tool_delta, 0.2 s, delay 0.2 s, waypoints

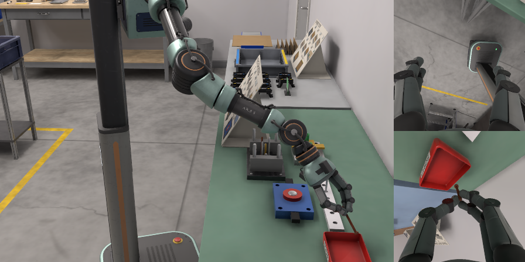R 367 660 988, 54 73 -41, 77 -24 59, 0, tips 0 -7 145, 12 8 147, -12 4 146. L -72 628 2079, 0 100 0, 24 0 -97, 126, tips 0 75 145, 12 -74 147, -12 -74 147. Base. Camera 783, -1 40 91, 100 2 0

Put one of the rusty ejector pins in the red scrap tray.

R514489532502505500501t500503499i500496498m500499500 L500500500 B500500500
